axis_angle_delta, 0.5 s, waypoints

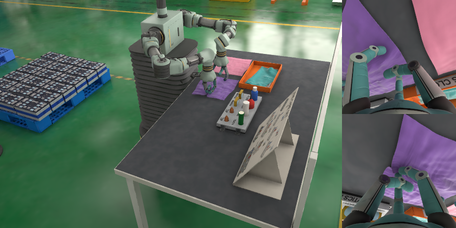R 449 -265 18, 0 0 -100, 6 100 0, 11, tips 0 24 112, 8 3 146, -8 3 146. L 452 -57 15, -1 0 -100, 2 100 0, 55, tips 0 -26 111, 36 -20 147, -35 -20 146. Base. Camera 1060 -1712 990, -43 69 -58, 88 47 -9

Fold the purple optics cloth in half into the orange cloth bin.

right position: 0.0 0.4 0.0; gripper: 0.7; thumb: 0.0 0.0 0.0; index: -0.4 0.0 -0.2; middle: 0.2 0.1 -0.1
left position: -0.1 0.0 -0.2; rotation: 0.64 0.76 -0.03 0.4; gripper: 5.6; thumb: 0.0 0.0 -0.1; index: 0.0 -0.1 0.0; middle: -0.1 -0.1 0.0
base: 0.0 0.0 0.0
